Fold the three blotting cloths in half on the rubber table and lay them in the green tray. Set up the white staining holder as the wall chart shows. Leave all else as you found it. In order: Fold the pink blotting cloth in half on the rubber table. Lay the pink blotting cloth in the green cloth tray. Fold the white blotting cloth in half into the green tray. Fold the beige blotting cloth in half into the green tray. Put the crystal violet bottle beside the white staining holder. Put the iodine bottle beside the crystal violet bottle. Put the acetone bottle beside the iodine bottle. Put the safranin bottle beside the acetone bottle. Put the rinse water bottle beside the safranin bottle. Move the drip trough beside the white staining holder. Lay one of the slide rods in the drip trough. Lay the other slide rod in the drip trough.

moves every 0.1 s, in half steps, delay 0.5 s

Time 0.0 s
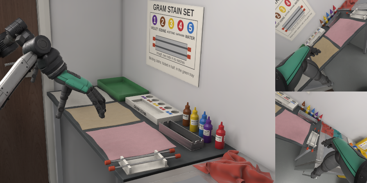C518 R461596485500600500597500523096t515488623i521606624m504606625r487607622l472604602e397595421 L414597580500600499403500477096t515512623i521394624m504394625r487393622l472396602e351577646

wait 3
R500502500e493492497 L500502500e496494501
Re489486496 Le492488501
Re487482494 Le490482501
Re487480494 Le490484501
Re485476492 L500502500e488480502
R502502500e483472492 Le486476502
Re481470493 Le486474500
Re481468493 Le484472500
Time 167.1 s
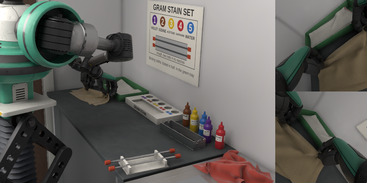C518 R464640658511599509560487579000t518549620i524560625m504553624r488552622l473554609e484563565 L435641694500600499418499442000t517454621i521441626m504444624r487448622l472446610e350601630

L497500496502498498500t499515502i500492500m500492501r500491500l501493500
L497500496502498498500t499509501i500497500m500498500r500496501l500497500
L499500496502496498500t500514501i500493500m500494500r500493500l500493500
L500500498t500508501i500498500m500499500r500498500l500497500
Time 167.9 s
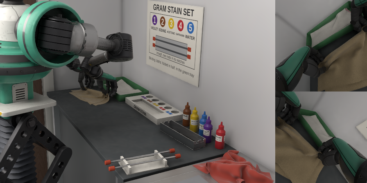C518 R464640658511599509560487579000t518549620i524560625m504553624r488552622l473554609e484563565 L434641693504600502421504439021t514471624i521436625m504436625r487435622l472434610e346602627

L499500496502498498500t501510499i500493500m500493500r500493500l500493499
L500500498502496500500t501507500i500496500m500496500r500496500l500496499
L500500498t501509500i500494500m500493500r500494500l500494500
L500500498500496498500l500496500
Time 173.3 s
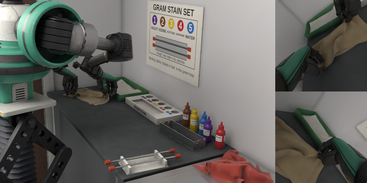C518 R464640658511599509560487579000t518549620i524560625m504553624r488552622l473554609e484563565 L416641674498600496430496428014t515467624i521439625m504439625r487438622l472436609e329604613

L503480506t500503500i500497500m500497500r500497500l500498500
L517480520502502498500i500497500
L531480536502504498500i500498500r500499500
L539480545504504497500t501504500i500496500m500496500r500496500l500496500
L539482547504504497500t501502500i500498500m500498500r500498500l500498500
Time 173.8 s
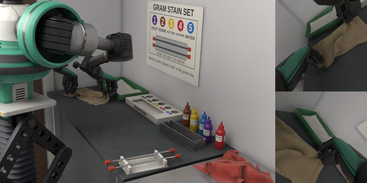C518 R464640658511599509560487579000t518549620i524560625m504553624r488552622l473554609e484563565 L416639674498600497430496428014t515467624i521439625m504439625r487438622l472436609e329604614

L532492538504504497500t500505500i500495500m500495500r500495500l500495500
L526500528502504498500t500502500i500498500m500498500r500498500l500498500
L521506521502502498500t500505500i500495500m500495500r500495500l500495500
L521506521502502498500t500502500i500498500m500498500r500499500l500498500
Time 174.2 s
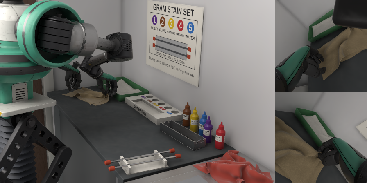C518 R464640658511599509560487579000t518549620i524560625m504553624r488552622l473554609e484563565 L421635679499600498429498430019t514470624i521436625m504436625r487436622l472434609e332603618

L522508523502502498500t500505500i500496500m500496500r500496500l500496500
L521508521502502498500i500497500
L514512514502502498500
L507516507
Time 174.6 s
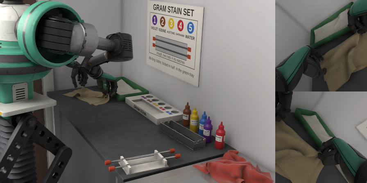C518 R464640658511599509560487579000t518549620i524560625m504553624r488552622l473554609e484563565 L427634687500600499427500432028t515474624i521432625m504432625r487431622l472429609e340603623

L502522502
L502520500
L500516500
L500510500
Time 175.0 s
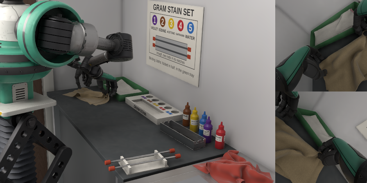C518 R464640658511599509560487579000t518549620i524560625m504553624r488552622l473554609e484563565 L432636691502600500426502433037t515479624i521427625m504427625r487427622l472425609e345603626

L500506500
L500504498
L500504498
hold
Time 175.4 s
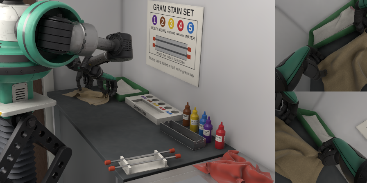C518 R464640658511599509560487579000t518549620i524560625m504553624r488552622l473554609e484563565 L432640692502600501426502433038t515480624i521427625m504427625r487426622l472425609e346603625

hold
L500502500t501500500
Lt501498500i500502500m500502500r500502500l501502500
L502502502t501495500r500506500l501506500
Lt501498500i500502500m500502500r500502500l500502500
L503502504t501496500i500502500r500504500l500504500
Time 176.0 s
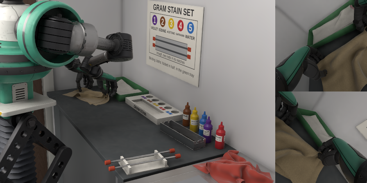C518 R464640658511599509560487579000t518549620i524560625m504553624r488552622l473554609e484563565 L432641692502600501426502433038t514479624i521427625m504427625r487427622l472425609e346603625

L503502504t501487497i500507499m501504499r500504500l500504500
L505502503t503474493i499513497m501507498
L505502505t504467488i499517495m501510497r500504500l500503500
L505498505t503476490i500514495m500509497r500504500l500504500
Lt501488495i500509497m500507498r500505500l500505500
L502498502t501490496m500504500r500504500l500505500
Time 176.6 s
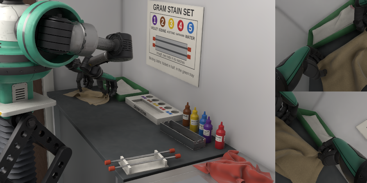C518 R464640658511599509560487579000t518549620i524560625m504553624r488552622l473554609e484563565 L432641692502600501426502433033t515478624i521430625m504430625r487431622l472430609e347603625

L503500504t500492497i499510498r500504500
Lt500495499i500509498r500503500l500503500
Lt499499501i500507499m500501501r500503500l500503500
Lt499502501i500505499r500503500l500503500
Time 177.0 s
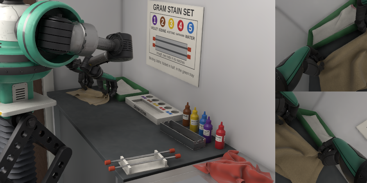C518 R464640658511599509560487579000t518549620i524560625m504553624r488552622l473554609e484563565 L433641693502600501426502433000t517453618i521441623m505439622r487436622l472434609e347603626

Lt499504502i500504499m500500501r500503500l500503500
Lt499505503i500503500
Lt499505502i500501500
Lt499504502m500500501r500501500l500501500
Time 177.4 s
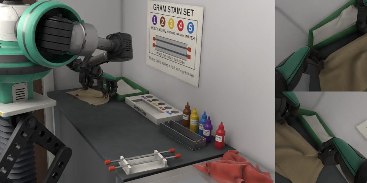C518 R464640658511599509560487579000t518549620i524560625m504553624r488552622l473554609e484563565 L434641693502600501426502433000t517454619i521441624m505443623r487442622l472440609e348603626

Lt499504501r500502500l500502500
hold
Li500499501
Lt500503501
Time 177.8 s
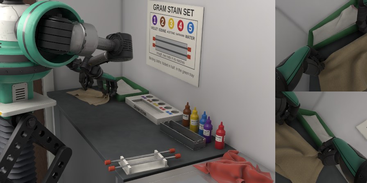C518 R464640658511599509560487579000t518549620i524560625m504553624r488552622l473554609e484563565 L434641693502600501426502433002t516460622i521443624m505443624r487445622l472443609e348603626

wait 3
L500500500t500503501i500499500m499499500r500498500l500497500
Li501500500r500496500l500495500
Li501500500m500499500r500495500l500495500
L502500500t499500500i500501500r501500500l500501500
Lt500494499i499504499m500502500r500504500l500504500
Lt501488497i499507498m500504499
L500500500t501486495i499507497m500504498l500503500
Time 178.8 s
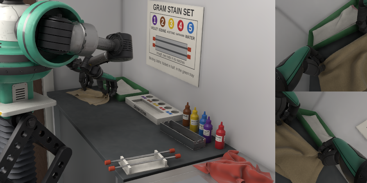C518 R464640658511599509560487579000t518549620i524560625m504553624r488552622l473554609e484563565 L434641693502600501426502433006t516463624i521441625m504442625r487446622l472443609e348603626

Lt502482492i499510496m500506498r500502500l500502500
Lt504472486i499516493m501508497
Lt504472485i499517493
Li499518493r500501500l500501500
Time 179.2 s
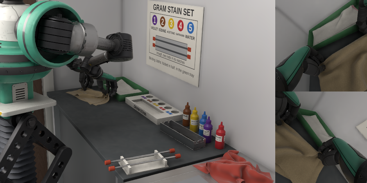C518 R464640658511599509560487579000t518549620i524560625m504553624r488552622l473554609e484563565 L434641693502600501426502433002t515460623i521444625m504443625r487446622l472444609e348603626

Lt504472484m500508496r500501500
Li500519492r500502500l500502500
Lt504471484
hold
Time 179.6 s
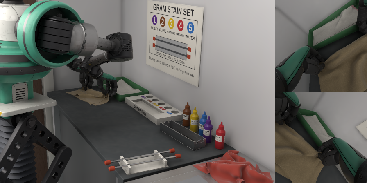C518 R464640658511599509560487579000t518549620i524560625m504553624r488552622l473554609e484563565 L434641693502600501426502433000t516457623i521444625m504446624r487448622l472446609e348603626

hold
hold
R500492500498502502500 L500488502502500498500
R500484502497500505500 L502476502503500493500
R500480502495500507500 L502468502503500492500
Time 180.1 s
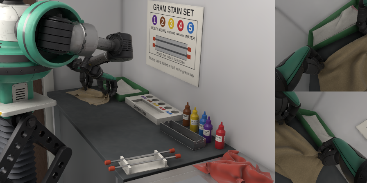C518 R464640658511599509560487579000t518549620i524560625m504553624r488552622l473554609e484563565 L434641693502600501426502433000t514457623i517444625m504447624r487450622l472448609e348603626

R500480502495500507500 L502468502503500492500
R500474502 L507466505
R500468500500500500500 L509462509501500496500
R498464500502500498500 L511460508501500496500
R498464500 L511462508501502496500
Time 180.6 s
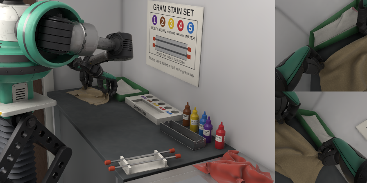C518 R464638658509599508561488579000t518549620i524560625m504553624r488552622l473554609e484562565 L434639694504600502426504433000t514457623i517444625m504447624r487450622l472448609e348603626

R498464502502500498500 L511462508501502496500
R498464500501500496500 L509464509
R500466500501500496500 L512464510502500498500
R500466502502500498500 L514464512504500497500
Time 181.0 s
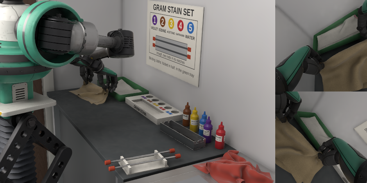C518 R463632659507600506561491579000t518549620i524560625m504553624r488552622l473554609e486559565 L436631695509600503426509433000t514457623i517444625m504447624r487450622l472448609e348602628

R500468502502500498500 L514464512503502495500
R500468502504500497500 L514464510
R500468502504500497500 L514464512501500496500
R501470504502500498500 L514466510
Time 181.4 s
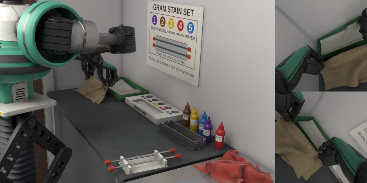C518 R463626659509599507561489579000t518549620i524560625m504553624r488552622l473554609e486556565 L438624697511599504426511434000t514457623i517444625m504447624r487450622l472448609e349601630

R500480502 L509478507502500498500
hold
hold
hold
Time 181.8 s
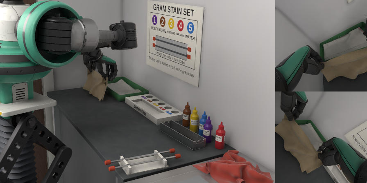C518 R463619659510599509561487578000t518549620i524560625m504553624r488552622l473554609e487553565 L441616699513599506426514434000t514457623i517444625m504447624r487450622l472448609e352599633

hold
hold
hold
hold
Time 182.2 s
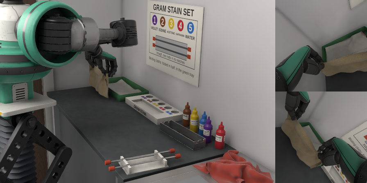C518 R463615660511599509561486578000t518549620i524560625m504553624r488552622l473554609e488551565 L443612701515599507426515434000t514457623i517444625m504447624r487450622l472448609e354598634

hold
hold
hold
hold
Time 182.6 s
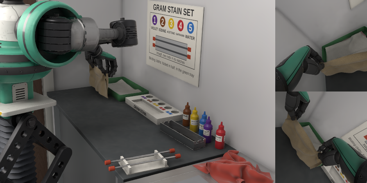C518 R463615660511599509561486578000t518549620i524560625m504553624r488552622l473554609e488551565 L443612701515599507426515434000t514457623i517444625m504447624r487450622l472448609e354598634

hold
hold
hold
hold
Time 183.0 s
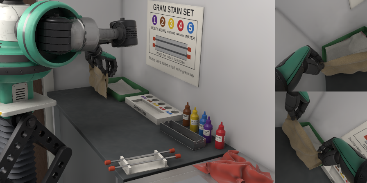C518 R463615660511599509561486578000t518549620i524560625m504553624r488552622l473554609e488551565 L443612701515599507426515434000t514457623i517444625m504447624r487450622l472448609e354598634

R513504506502500498500 L513506506
R526512512 L524512513502500498500
R532516513502500498500 L531514516501500496500
R532516513504500497500 L533514517501500496500
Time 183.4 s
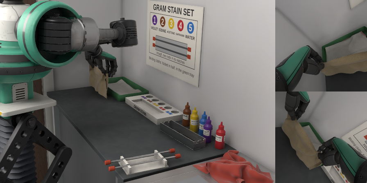C518 R463615660511599509561486578000t518549620i524560625m504553624r488552622l473554609e488551565 L443612701515599507426515434000t514457623i517444625m504447624r487450622l472448609e354598634

R533514515503500495500 L533514517501500496500
R531514516 L531514516504500497500
R528514514502500498500 L528516514504500497500
R526518512 L526518514
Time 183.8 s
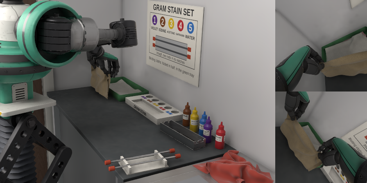C518 R468617662513599510560484578000t518549620i524560625m504553624r488552622l473554609e488552565 L447614703516598507426517435000t514457623i517444625m504447624r487450622l472448609e358597635

R526520512502500498500 L526520512502500498500
R526520512 L526518512
R524518513504500499500 L526518512502500498500
R524518511504500499500 L526518512
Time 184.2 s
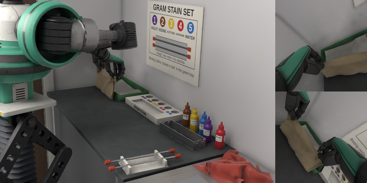C518 R474620665515598512560482578000t518549620i524560626m504553624r488552622l473554609e487553565 L453617707518598508426519435000t514457623i517444625m504447624r487450622l472448609e364597635

R524518511502500498500 L526520512502500498500
R524518513502500498500 L526516512501500496500
R524516513504500497500 L524516511501500496500
R524516511503500495500 L522516511503500495500
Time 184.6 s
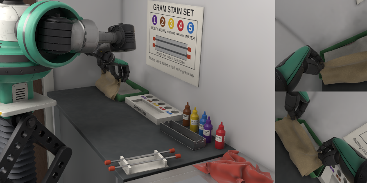C518 R479624668516598512560481578000t518549620i524560626m504553624r488552622l473554609e486555566 L458621709519598509427520435000t514457623i517444625m504447624r487450622l472448609e367596636

R524516511 L524518511
R524516511504500497500 L524516511503500495500
R524514513504500497500e490524499 L524514511
R524512513503500495500e488532500 L524516511503498495500
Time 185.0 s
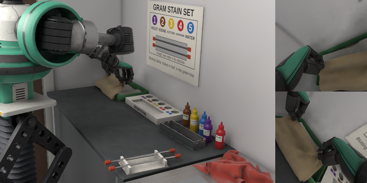C518 R485628671517598514559478577000t518549620i524560625m504554624r488552622l473554609e484558566 L464625712521597509427522435000t514457623i517444625m504447624r487450622l472448609e374594636

R524512513503500495500e486532500 L526512512503498495500
R524510511505500495500e488526500 L526514510503500495500
R520508509e488518502 L520508511503500495500
R515506508503500495500 L515506508501500496500
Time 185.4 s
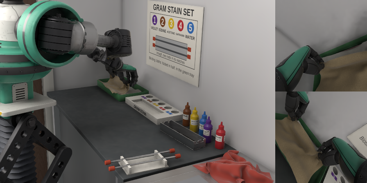C518 R490632673519597516559476577000t518549620i524560625m504554624r488552622l473554609e482561567 L469629715524597511427525436000t514457623i517444625m504447624r487450622l472448609e379592636

R511504506503500495500 L513504506501500496500
R511502506 L513502506501500496500
R513502506504500497500 L513502506503500495500
R513504504504500497500 L511504504
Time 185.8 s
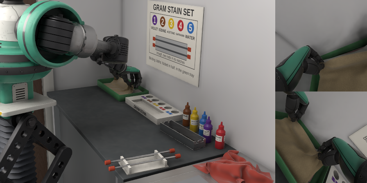C518 R494634675522596518558473577000t518549620i524560625m504554624r488552622l473554609e480566567 L474632717526596513429528436000t514457623i517444625m504447624r487450622l472448609e383590637

L507504503
hold
hold
R500498500
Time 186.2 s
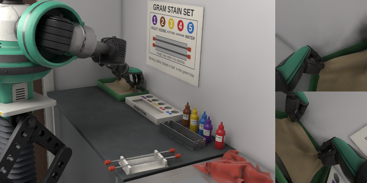C518 R497635677524595519557470576000t518549620i524560625m504554624r488552622l473554609e478567568 L477632718529595514429531436000t514457623i517444625m504447624r487450622l472448609e387588637

hold
hold
L500498500
Rt501517491i496482493m500495498 Lt504477489i503517494m501505498r500499500l500499500
R498498500t500510495i496486495m500497499r500501500l500501500 L498496498t502491497i503508497m501500500r500495500l500495500
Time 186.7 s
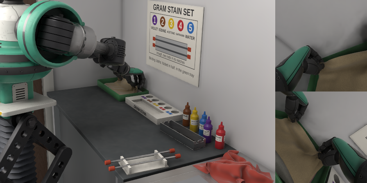C518 R498635677525595521557469576000t518549620i524560625m504554624r488552622l473554609e477568568 L478633719530594514430532437000t514457623i517444625m504447624r487450622l472448609e389586637

R498496498t498496501i497494498m500502500r500505500l499505500 Lt501505501i503500500m500496501r500493500l500493500
R498496498t498486504i499500499m500507501r500508500l499508500 L498498498t499510501i501495500m499493501r500490500l500493500
Rt498485505i500499500m500507502l500506500 L498496500t499508501i501498500m499496501r500495500
R498498500t498483503i500504500m500508501r500506500l500506500 Lt499509501i500494500m500495500r500494500l500494500
R498496500t500493501i500503500m500504500 L498496500t500503500i500497500r500497500
R500484500t500497500i500503500m500502500r500503500l500503500 L498488498t500503500i500497500m500497500r500497500l501496500
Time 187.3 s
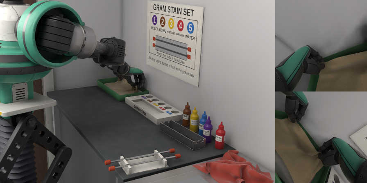C518 R498635677525595521557469576000t517549620i521560626m504553624r488553622l473555609e477568568 L478633719530594514430532437000t516458623i520444625m505446624r487447622l472445609e388586637

R502472500i500502500m500501500r500502500l500502500 L500478498i500498500m500498500r500498500l501497500
R504464499 L500472498t500502500l500498500
R502464500t500499500i500501500m500501500r500501500l500502500 L500472500i500498500m500498500r500498500l500498500
R502466502i500501500 L500474500
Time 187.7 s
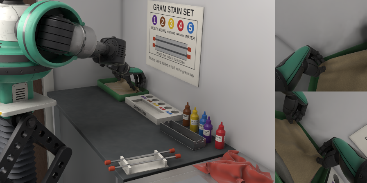C518 R498635677525595521557469576015t515531624i521561625m504562625r488561622l472563609e477568568 L478632719530594514430532436013t515468624i521439625m504439625r487439622l472438609e388587637

R502466498t500497500i500503500m500503500r500503500l500503500 L500472498t500503500i500497500m500497500r500497500l500497500
R493464483 L488466486
R489460467 L478460471t500503500i500497500m500497500r500497500l500497500
R486458458t500497500i500503500m500503500r500503500l500503500 L470456464t500503500i500497500m500497500r500497500l500497500
